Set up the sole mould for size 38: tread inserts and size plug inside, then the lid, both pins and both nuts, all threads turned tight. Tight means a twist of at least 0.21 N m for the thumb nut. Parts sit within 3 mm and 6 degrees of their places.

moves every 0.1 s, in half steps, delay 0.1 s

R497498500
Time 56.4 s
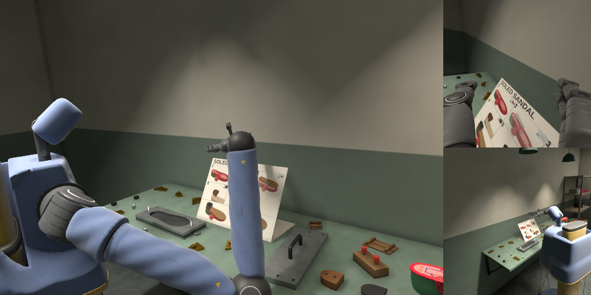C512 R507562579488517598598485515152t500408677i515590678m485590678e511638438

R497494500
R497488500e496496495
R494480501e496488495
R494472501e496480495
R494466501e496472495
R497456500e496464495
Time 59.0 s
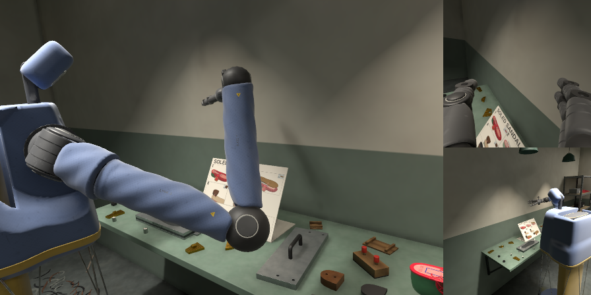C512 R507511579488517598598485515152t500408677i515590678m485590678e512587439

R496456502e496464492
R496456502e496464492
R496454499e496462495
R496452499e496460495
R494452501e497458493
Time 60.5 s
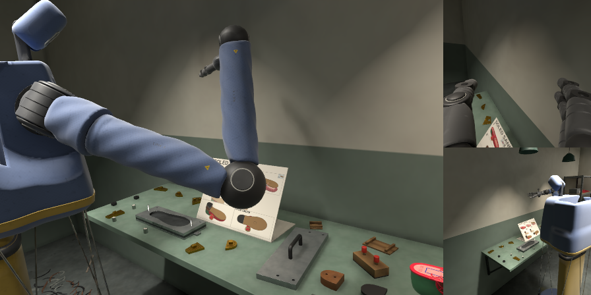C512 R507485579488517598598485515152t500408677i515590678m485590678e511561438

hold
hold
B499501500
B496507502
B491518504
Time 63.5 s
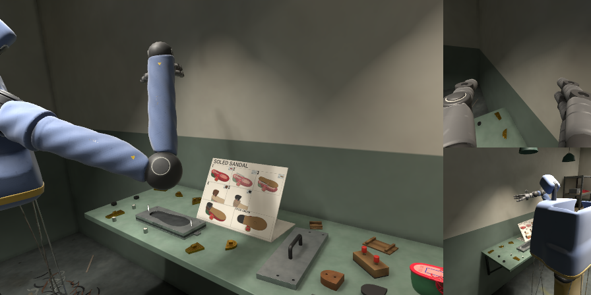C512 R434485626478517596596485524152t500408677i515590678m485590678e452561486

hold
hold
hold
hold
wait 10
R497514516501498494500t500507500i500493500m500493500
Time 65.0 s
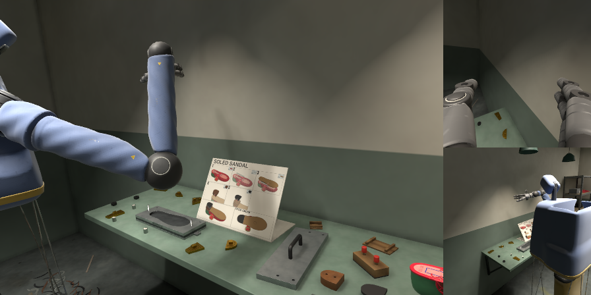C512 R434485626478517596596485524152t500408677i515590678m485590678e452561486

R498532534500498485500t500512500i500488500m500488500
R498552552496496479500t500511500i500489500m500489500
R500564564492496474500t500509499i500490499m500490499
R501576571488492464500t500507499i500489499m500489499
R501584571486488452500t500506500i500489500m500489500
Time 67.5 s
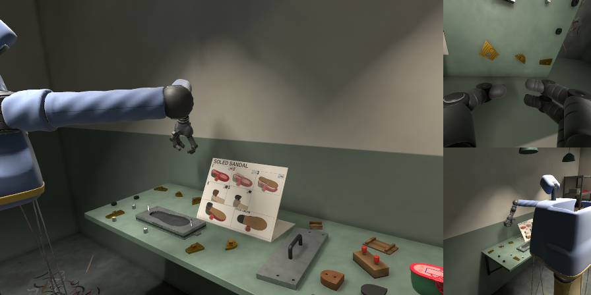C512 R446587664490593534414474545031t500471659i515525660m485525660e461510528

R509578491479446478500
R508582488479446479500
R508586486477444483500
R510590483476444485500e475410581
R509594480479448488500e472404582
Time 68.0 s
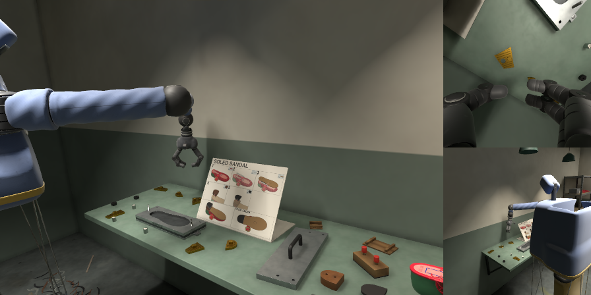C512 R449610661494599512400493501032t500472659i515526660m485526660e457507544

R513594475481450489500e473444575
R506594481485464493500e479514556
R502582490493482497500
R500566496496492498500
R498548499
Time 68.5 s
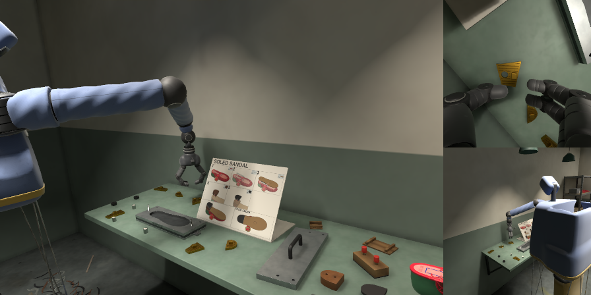C512 R452632657497600500403497475032t500472659i515526660m485526660e453504556

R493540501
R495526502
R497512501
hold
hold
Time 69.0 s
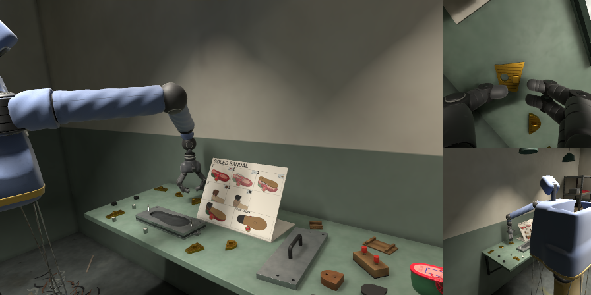C512 R451639657497600500403497474032t500472659i515526660m485526660e453509558

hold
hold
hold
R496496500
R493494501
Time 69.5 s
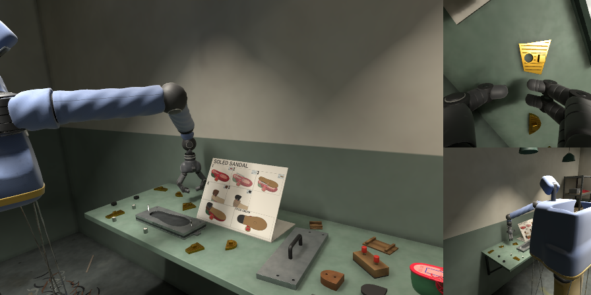C512 R451639657497600500403497475032t500472659i515526660m485526660e453509558

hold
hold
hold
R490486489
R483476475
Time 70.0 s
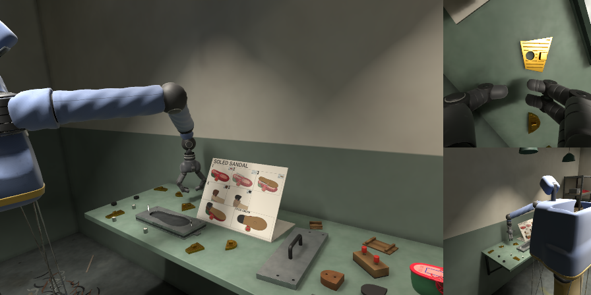C512 R450638657497600500403497474032t500472659i515526660m485526660e453508557

R475480454500498500500
R468494440500496500500
R466508439
R468516444500498500500
R475526458498498499500
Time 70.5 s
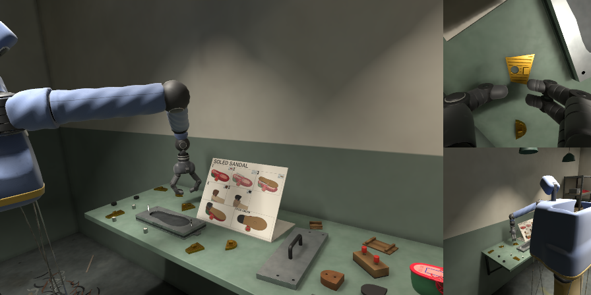C512 R443638643498600500404498473032t500472659i515526660m485526660e457508545

R481530469e503516488
R487530481499498502500
R493524490
R497512497
hold
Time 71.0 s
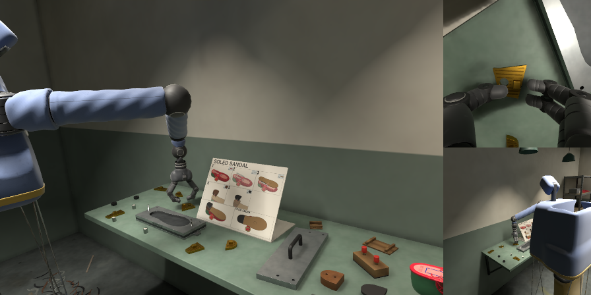C512 R441645638497600500404497471032t500472659i515526660m485526660e458511542

hold
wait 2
R497508501
R497520501
R498530499
R498532499
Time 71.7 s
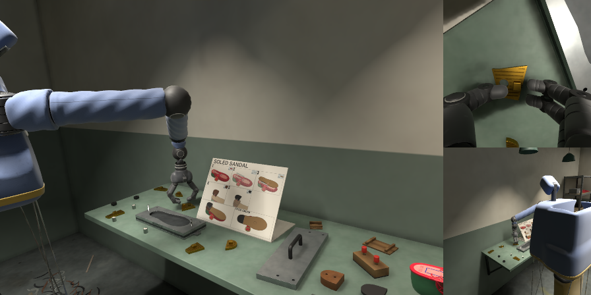C512 R441647638497600500404497471032t500472659i515526660m485526660e458513543

R498526499
R499518502
R497508501
hold
Rt500498502
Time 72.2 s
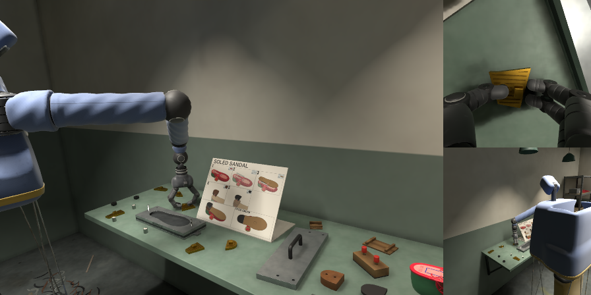C512 R441652638498600500404498471031t500473657i515526660m485526660e457516543

hold
Rt500503502i500496500m500496500
Rt500504502i500495500m500495500
Ri500495500m500495500
Rt500498501i500500499m500495500
Ri500500499m500495500
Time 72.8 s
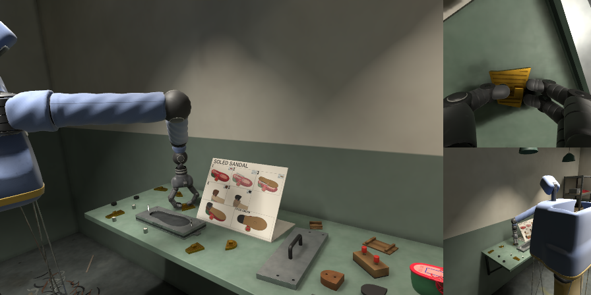C512 R441652639498600500404499472025t500476658i515525661m485522660e457516544

Rm500495500
Rt500501500i500498499m500499499
Rt500506499i500494498m500496497
Rt500510497i500491497m500492496
Rt500511496i500490496m500490495
R496502498t500511496i500489496
R496494498m500489495
R496486498
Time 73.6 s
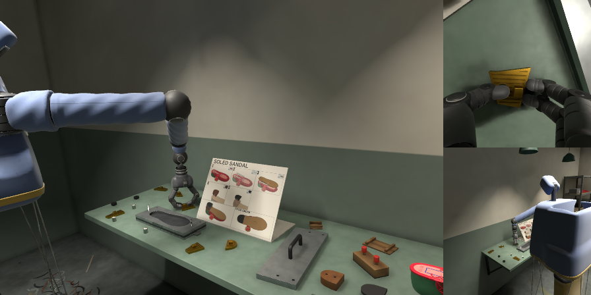C512 R441652639498600500404498471024t500476658i515524660m485520661e457516544

R496474500t500511495i500489495
R497464501
R497462501t500514493i500489496m500489495e501476503
R498466499e501478503
R496478500e501492503
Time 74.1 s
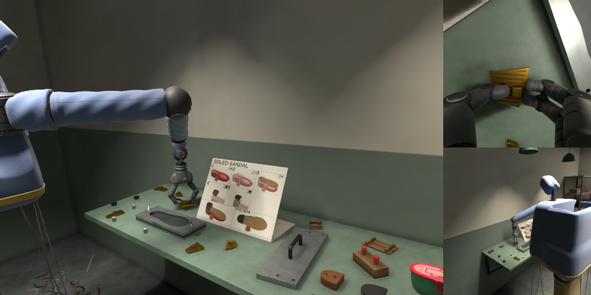C512 R441645638497600500404497471023t500475660i515523660m485518661e458511543

hold
hold
hold
hold
hold
R497476497501492498500
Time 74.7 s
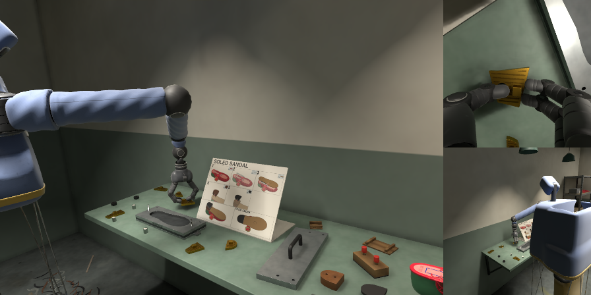C512 R441645638497600500404497471023t500475660i515523661m485518661e458511542

R495458491501482498500
R493450481501470498500t500515491m500490495
R488456473502460501500
R489460466502452501500
R489466462502448501500e507468466
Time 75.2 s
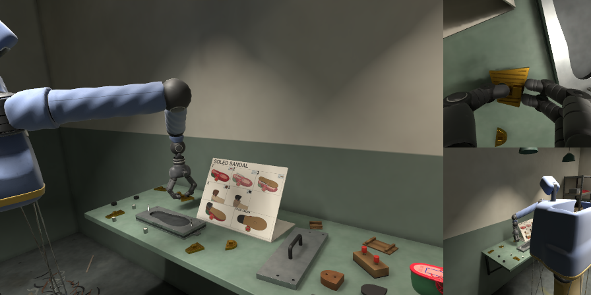C512 R440636634498600500414498449023t500475660i515523661m485518661e460503536

R488474464502446501500e505468469
R488478464502448501500e505472469
R487480466503448499500
R487482466503448499500
R488484464502448501500
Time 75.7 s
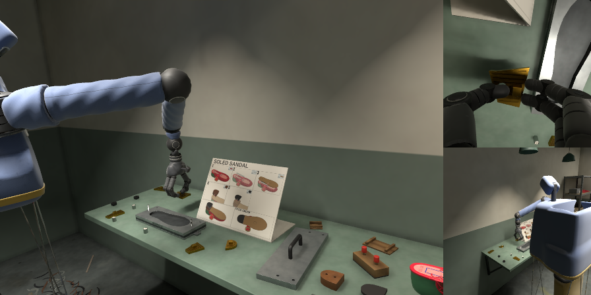C512 R437631625498600502447500415023t500475660i515523661m485518661e461495528

R488484464502448501500
R487488466503446499500e503480469
R487490466503446499500e502480470
R488490464503448499500e502486472
R488492464503448499500e502492470
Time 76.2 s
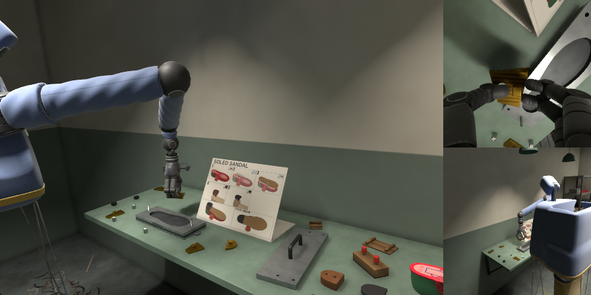C512 R435629615497600503493502400023t500475660i515523661m485518661e461490520

R488492464503448499500e503490464
R489494462503448499500e501492468
R485496460503448499500e504500458
R486498458503448499500e507524446
R485502456503448499500
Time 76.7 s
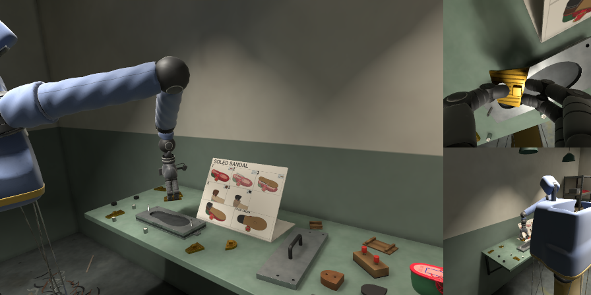C512 R432629605497600504539505408023t500475660i515523661m485518661e462490510

R486504454503450499500
R486508458503456499500
R485516460503462499500t500515490i500490496m500491496
R487526466502474501500e503536464
R488532473500488500500e506554463
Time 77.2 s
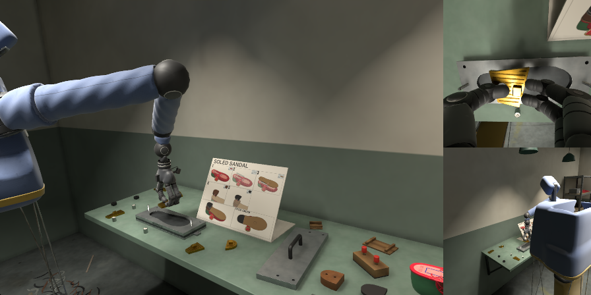C512 R429632594496600505572506431023t500475660i515523661m485519661e463494501

R494532484500496500500
R496526494
R497512501
hold
hold
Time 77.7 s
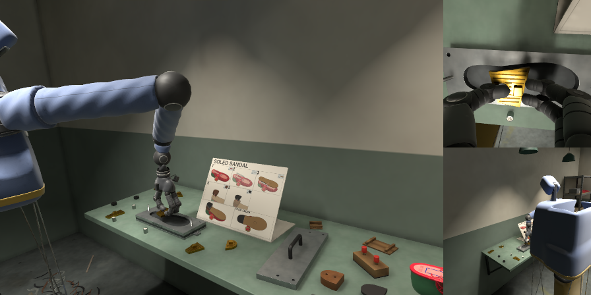C512 R428640592496600504574506433023t500475659i515523661m485519662e463501499

hold
hold
R500498500497500503500
R502502501492500503500
R501504503489500504500
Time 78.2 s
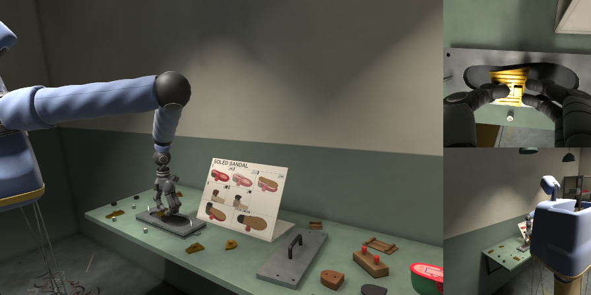C512 R429640591495600503574506433023t500475659i515523662m485519662e463501501

R500504504489500506500
R501502503490502507500
R502502501490502507500
R500502500492500503500
R500502500495500502500
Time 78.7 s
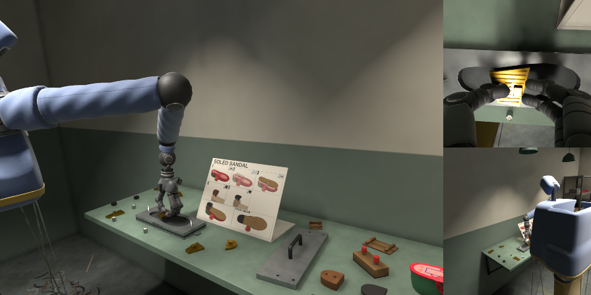C512 R429642592489599494573504432023t500475659i515523662m485519662e463502508

R498502499
R497502501
R497500501
R499498502
R499498502
